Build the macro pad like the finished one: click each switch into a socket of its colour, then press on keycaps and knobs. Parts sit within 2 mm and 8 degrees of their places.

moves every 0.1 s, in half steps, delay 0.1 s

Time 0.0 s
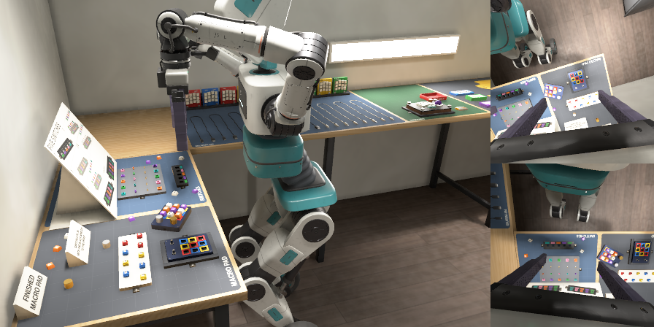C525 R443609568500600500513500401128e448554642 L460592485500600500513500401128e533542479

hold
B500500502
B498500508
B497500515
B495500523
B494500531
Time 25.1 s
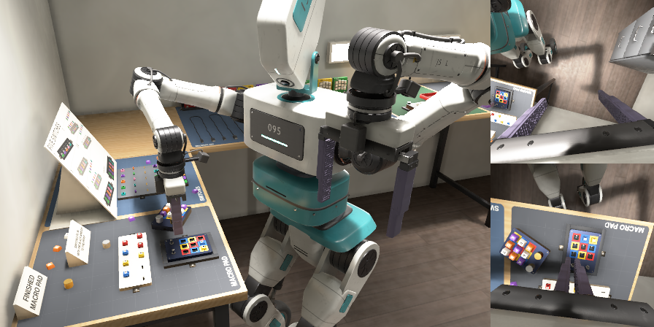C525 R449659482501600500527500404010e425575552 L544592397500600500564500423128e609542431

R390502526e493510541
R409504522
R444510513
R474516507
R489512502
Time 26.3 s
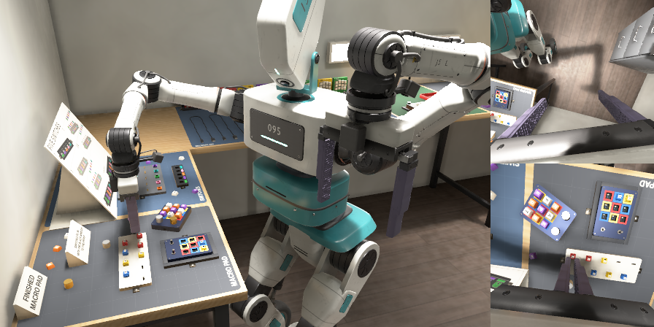C525 R421661488500600500527500404010e422580562 L544592397500600500564500423128e609542431

R500520500
R498518500
R500512500
hold
R500502500
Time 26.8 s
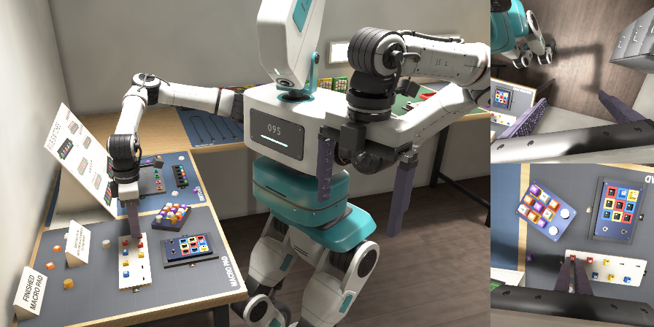C525 R421666488500600500527500404010e422582561 L544592397500600500564500423128e609542431

R500502500500500500490
hold
hold
hold
hold
hold
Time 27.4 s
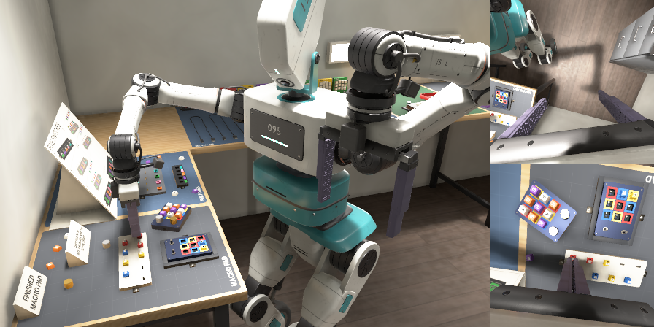C525 R421666488500600501527501404003e422582561 L544592397500600500564500423128e609542431

R500492500
R504478499
R523458497498500500500
R546448496498500498500
R579460492499500496500e507472495
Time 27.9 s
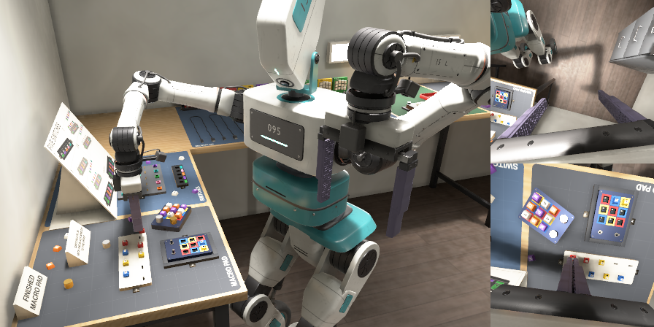C525 R425659488500600499527499404003e422580562 L544592397500600500564500423128e609542431

R607480488497500493500e507476485
R619496489497500493500e507484477
R621502489497500493500e507488469
R608516490495500493500
R588528490495500493500
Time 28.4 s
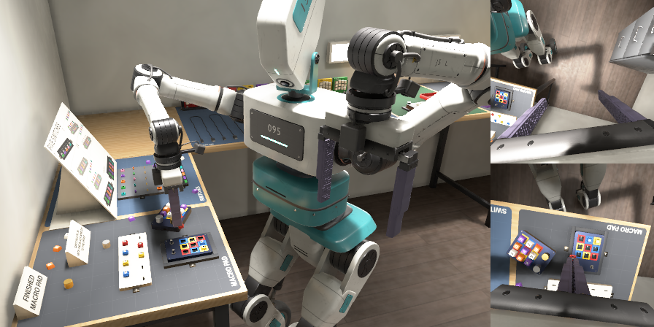C525 R457657485505600496527495404003e424574555 L544592397500600500564500423128e608542431

R556530496
R525522497
R508514500
R502510500
hold
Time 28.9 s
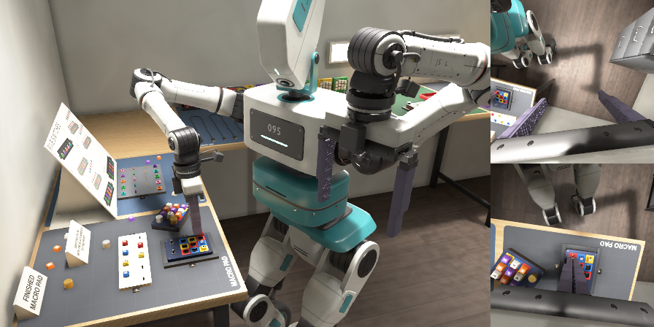C525 R465662485507600496526494404003e424576551 L544592397500600500564500423128e609542431

R498502500
hold
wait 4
R500504498
R500508498
R500510498
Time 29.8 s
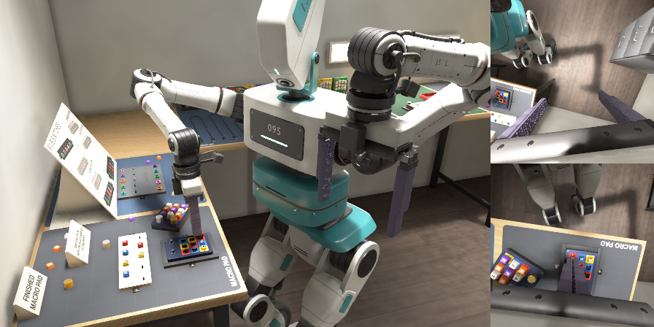C525 R465663484507600495527494404003e424577551 L544592397500600500564500423128e609542431

R498508498
R496506501
R491504506
R491506506502500502500
R495506503505500505500
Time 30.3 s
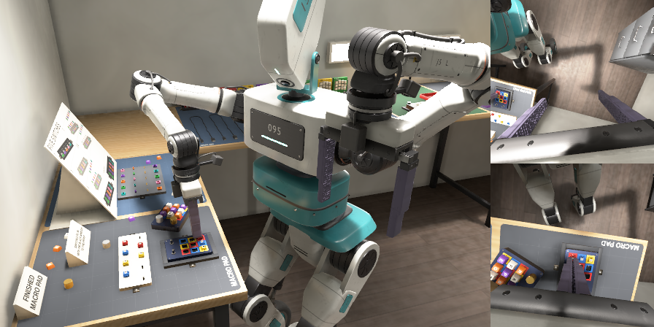C525 R464664484508600495527493404003e424578552 L544592397500600500564500423128e609542431

R498508502508500510500
R500512500507500514500
R502518498
R502526500503500505500
R500526500
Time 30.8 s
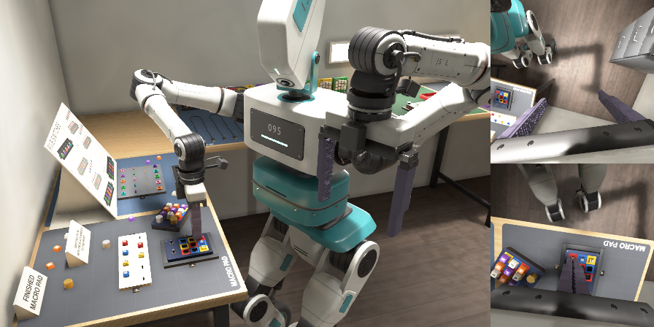C525 R464665484501600499527499404003e426576546 L544592397500600500564500423128e609542431

R500524500
R500514500
R500504500e502494500
R500500500
hold
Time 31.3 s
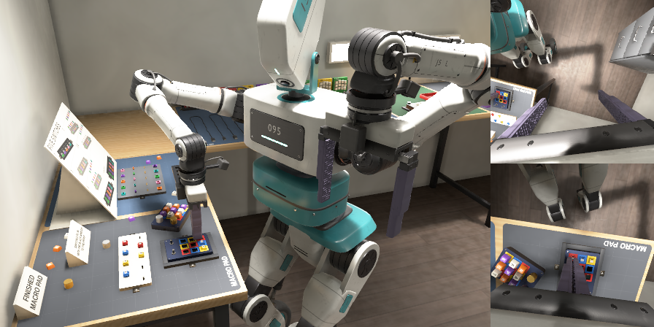C525 R464665484500600500527500404003e426575545 L544592397500600500564500423128e609543431

hold
hold
R500500500500500500510
R500500500500500500507
hold
hold
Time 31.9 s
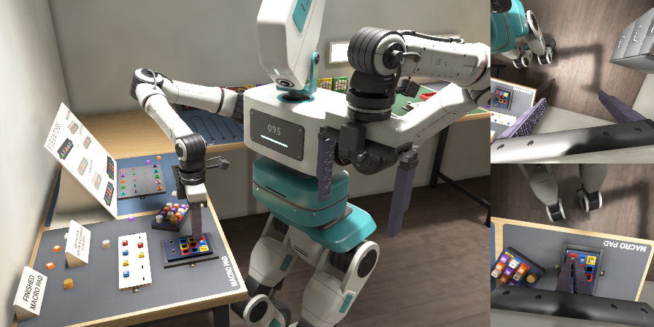C525 R464665484500600500527500404013e426575545 L544592397500600500564500423128e608543431

hold
hold
hold
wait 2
R500490498
R497478495
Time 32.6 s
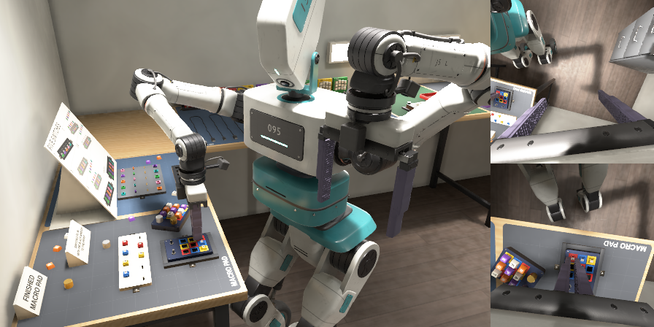C525 R464665484500600500527500404010e427575545 L544592397500600500564500423128e608543431

R483466486
R465464472
R441476451
R420492434
R410500425e506518462
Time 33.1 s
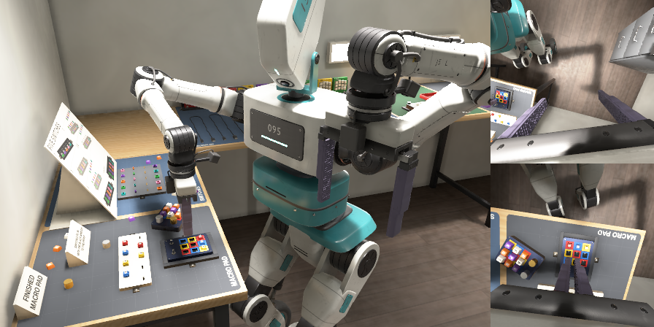C525 R457658478500600500527500404010e427574545 L544592397500600500564500423128e608543431

R406500423e512516453
R404500422e516522446
R406504425e521528439
R418508433
R436514445
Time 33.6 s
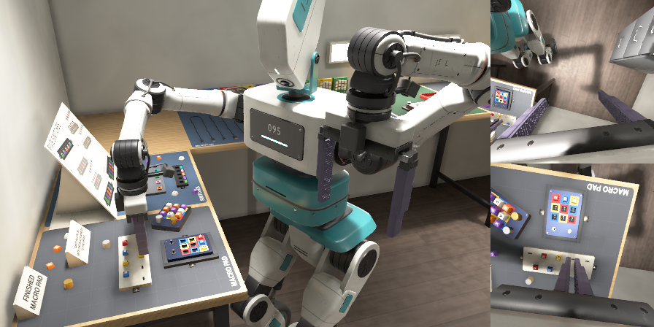C525 R429658455501600501527500404010e432582527 L544592397500600500564500423128e609543431

R460518465
R481520484
R493512494
hold
hold
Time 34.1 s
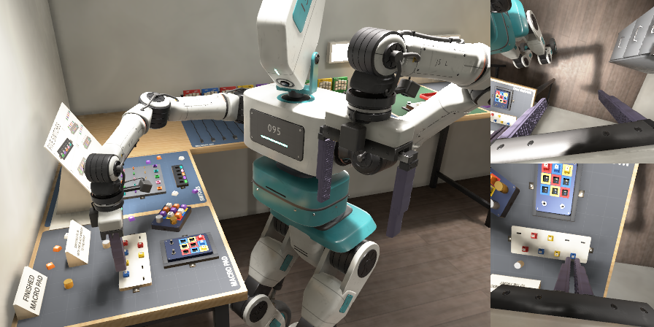C525 R422661449500600500527500404010e435586522 L544592397500600500564500423128e609543431

hold
hold
R500510500
R500518498
R500520498
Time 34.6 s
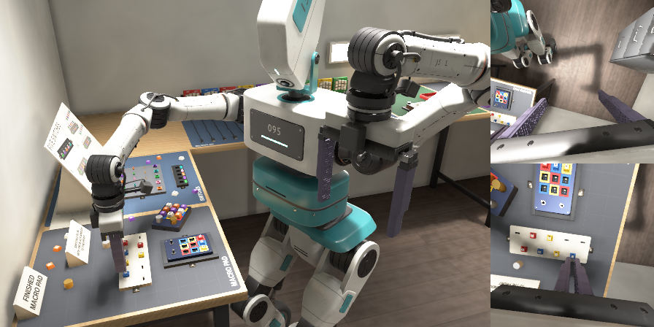C525 R422663448500600500527500404010e435586522 L544592397500600500564500423128e608543431

R500516500
R500512500
R500506500
R500502500
R500502500500500500490
hold
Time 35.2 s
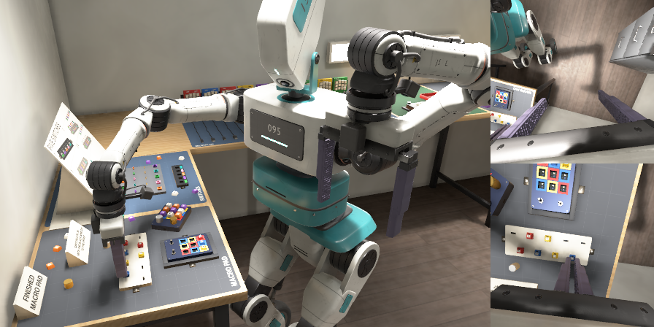C525 R422666448500600500527500404010e435588522 L544592397500600500564500423128e609543431

hold
hold
hold
hold
R502492500
R505478503
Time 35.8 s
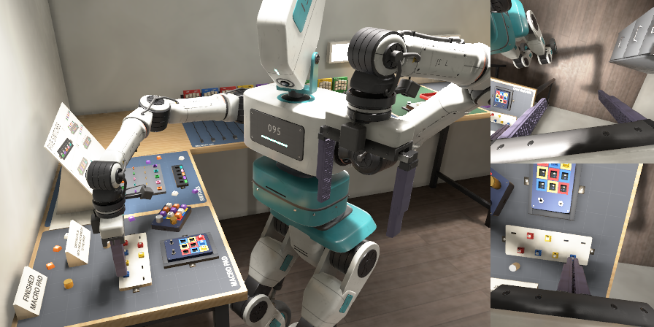C525 R422665448500600500527500404003e435588522 L544592397500600500564500423128e609543431

R522458511498500500500
R544446524498500498500
R573458542499500496500
R597480555498500491500e477466559
R607494562498500491500
